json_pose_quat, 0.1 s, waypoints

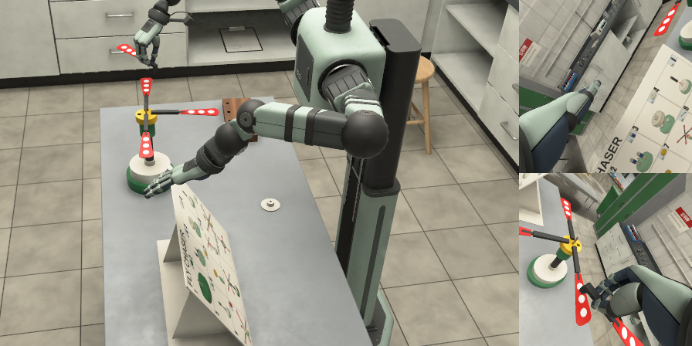R 502 -325 319, -1 0 -100, 84 54 -1, 7, tips 12 28 105, 21 48 106, 6 47 106, -9 36 47. L 470 313 320, 1 0 -100, -96 27 0, 25, tips 47 -87 62, 23 -120 82, 3 -129 85, -15 -122 82. Base. Camera 588 1469 1292, -19 -77 -61, -98 20 4
{"right": {"position": [0.502, -0.325, 0.319], "rotation": [0.002, -0.481, -0.877, 0.002], "gripper": 0.007, "thumb": [0.012, 0.028, 0.105], "index": [0.021, 0.048, 0.106], "middle": [0.006, 0.047, 0.106], "ring": [-0.009, 0.036, 0.047]}, "left": {"position": [0.470, 0.313, 0.320], "rotation": [0.004, -0.605, 0.796, 0.000], "gripper": 0.025, "thumb": [0.047, -0.087, 0.062], "index": [0.023, -0.120, 0.082], "middle": [0.003, -0.129, 0.085], "ring": [-0.015, -0.122, 0.082]}, "base": [0.000, 0.000, 0.000]}

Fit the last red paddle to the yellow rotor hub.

{"right": {"position": [0.541, -0.266, 0.323], "rotation": [0.001, -0.295, -0.956, -0.002], "gripper": 0.000, "thumb": [0.014, 0.042, 0.101], "index": [0.019, 0.041, 0.103], "middle": [0.005, 0.040, 0.103]}, "left": {"thumb": [0.048, -0.087, 0.062], "ring": [-0.015, -0.121, 0.082]}, "base": [0.000, 0.001, 0.001]}
